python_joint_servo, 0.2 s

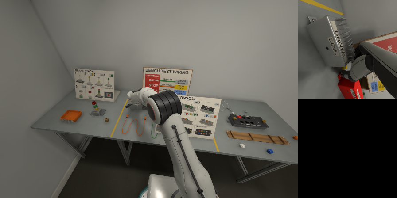R joints -35 43 85 -84 51 46, 741 265 887, 18 -55 -82, 97 25 5, 19, tips 22 38 176, 22 94 178, 9 61 105, -14 57 94, -31 56 85. Torso joints 504. Base. Head 8 41. Camera 26 170 1578, 75 11 -66, 14 -99 0
arm.servo_j([-0.608, 0.747, 1.478, -1.463, 0.885, 0.811])
arm.gripper.move(0.019)
arm.move_thumb(0.022, 0.038, 0.176)
arm.move_index(0.022, 0.094, 0.178)
arm.move_middle(0.009, 0.061, 0.105)
arm.move_ring(-0.014, 0.057, 0.094)
arm.move_little(-0.031, 0.056, 0.085)
torso.move(0.504)
base.move(0.000, 0.000, 0.000)
head.move(0.141, 0.715)

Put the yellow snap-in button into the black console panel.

arm.gripper.move(0.013)
arm.move_thumb(0.021, 0.042, 0.176)
arm.move_index(0.022, 0.088, 0.178)
arm.move_middle(0.009, 0.062, 0.105)
arm.move_ring(-0.015, 0.057, 0.094)
arm.move_little(-0.030, 0.055, 0.084)
head.move(0.139, 0.715)
